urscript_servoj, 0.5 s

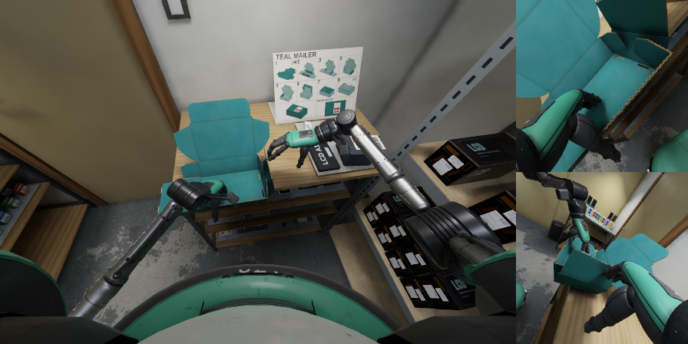R joints 35 28 -31 75 93 -77 -70, 480 -96 926, -7 33 -94, 8 94 32, 95, tips 15 -9 124, 21 102 126, 4 102 125, -13 102 122, -28 102 104. L joints -7 26 -25 121 8 -73 29, 357 131 845, -12 -2 -99, -99 12 12, 96, tips 16 10 124, 21 -105 124, 4 -105 125, -13 -107 122, -28 -104 102. Torso joints 361. Base. Head 0 53. Camera 85 -1 1409, 59 0 -81, 0 -100 0
servoj([0.6082, 0.4928, -0.5457, 1.3070, 1.6166, -1.3472, -1.2209]) # right
rq_move(2) # right
set_thumb([0.015, -0.009, 0.124]) # right
set_index([0.021, 0.102, 0.126]) # right
set_middle([0.004, 0.102, 0.125]) # right
set_ring([-0.013, 0.102, 0.122]) # right
set_little([-0.028, 0.102, 0.104]) # right
servoj([-0.1183, 0.4624, -0.4403, 2.1159, 0.1326, -1.2790, 0.5099]) # left
rq_move(0) # left
set_thumb([0.016, 0.010, 0.124]) # left
set_index([0.021, -0.105, 0.124]) # left
set_middle([0.004, -0.105, 0.125]) # left
set_ring([-0.013, -0.107, 0.122]) # left
set_little([-0.028, -0.104, 0.102]) # left
set_torso([0.361])
set_base([0.000, 0.000, 0.0000])
set_head([-0.0014, 0.9183])

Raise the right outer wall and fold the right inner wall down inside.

servoj([0.5113, 0.5866, -0.5548, 1.5207, 1.4806, -1.1390, -0.7404]) # right
rq_move(6) # right
set_index([0.021, 0.102, 0.125]) # right
set_middle([0.004, 0.103, 0.125]) # right
set_ring([-0.013, 0.102, 0.121]) # right
servoj([0.0351, 0.4793, -0.3830, 1.9933, 0.4867, -1.4402, 0.3284]) # left
set_thumb([0.014, 0.012, 0.123]) # left
set_index([0.021, -0.106, 0.124]) # left
set_middle([0.004, -0.108, 0.126]) # left
set_little([-0.029, -0.104, 0.103]) # left
set_base([0.000, 0.000, 0.0005])
set_head([0.0014, 0.9167])
